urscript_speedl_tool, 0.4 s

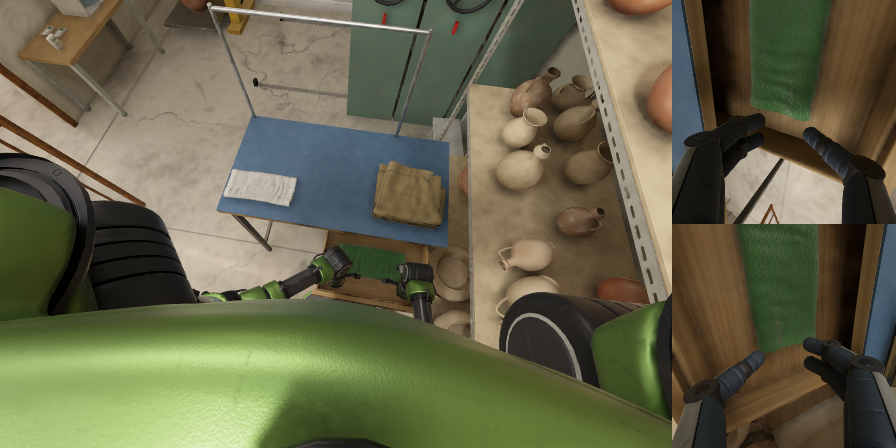R 252 995 156, 7 90 42, 15 -43 89, 42, tips 0 -30 146, 12 29 147, -12 29 146. L 9 994 196, 7 90 42, -15 43 -89, 41, tips 0 30 146, 12 -29 147, -12 -29 147. Base. Camera 1800, 0 93 36, 100 0 0

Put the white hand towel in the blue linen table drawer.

speedl(in_tool([0.045, 0.069, -0.046, 0.06, 0.01, 0.01]), a=5) # right
rq_move(162) # right
set_thumb([0.000, -0.005, 0.000]) # right
set_index([0.000, 0.005, 0.000]) # right
set_middle([0.000, 0.005, 0.000]) # right
speedl(in_tool([-0.044, -0.067, -0.045, -0.07, 0.00, -0.02]), a=5) # left
rq_move(161) # left
set_thumb([0.000, 0.005, 0.000]) # left
set_index([0.000, -0.005, 0.000]) # left
set_middle([0.000, -0.007, 0.000]) # left
set_base([0.000, 0.000, 0.000])
